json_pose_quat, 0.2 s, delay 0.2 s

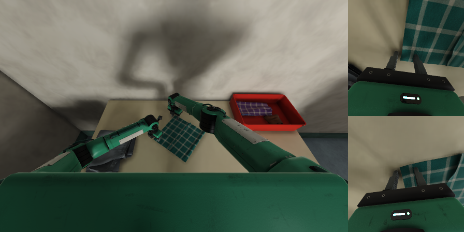R 691 -9 13, -2 -2 -100, -60 -80 3, 44. L 499 133 13, -2 -2 -100, -60 -80 3, 43. Base. Head 0 54. Camera 126 1 817, 58 0 -81, 0 -100 0
{"right": {"position": [0.691, -0.009, 0.013], "rotation": [0.014, 0.949, -0.316, -0.004], "gripper": 0.044}, "left": {"position": [0.499, 0.133, 0.013], "rotation": [0.014, 0.948, -0.318, -0.005], "gripper": 0.043}, "base": [0.000, 0.000, 0.000], "head": [0.001, 0.951]}

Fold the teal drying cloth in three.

{"right": {"position": [0.685, -0.015, 0.009], "rotation": [0.016, 0.949, -0.315, -0.004], "gripper": 0.019}, "left": {"position": [0.496, 0.128, 0.009], "rotation": [0.015, 0.948, -0.317, -0.008], "gripper": 0.019}, "head": [-0.002, 0.952]}
